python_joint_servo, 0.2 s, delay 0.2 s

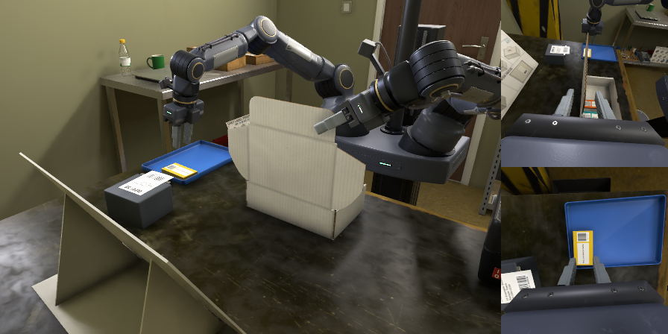R joints 15 53 18 48 -47 81 90, 634 -374 113, 1 -21 -98, -100 -6 0, 31. L joints 19 65 73 38 -29 88 -68, 646 92 266, 1 -82 -57, -100 -2 2, 40. Torso joints 539. Base. Camera 1314 444 515, -70 -58 -42, -63 77 -1
right.servo_j([0.259, 0.918, 0.314, 0.830, -0.814, 1.419, 1.565])
right.gripper.move(0.031)
left.servo_j([0.334, 1.128, 1.283, 0.668, -0.504, 1.532, -1.184])
left.gripper.move(0.040)
torso.move(0.539)
base.move(0.000, 0.000, 0.000)

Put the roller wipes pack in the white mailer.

right.servo_j([0.288, 0.979, 0.290, 0.822, -0.818, 1.355, 1.628])
left.servo_j([0.323, 1.131, 1.278, 0.673, -0.507, 1.520, -1.174])
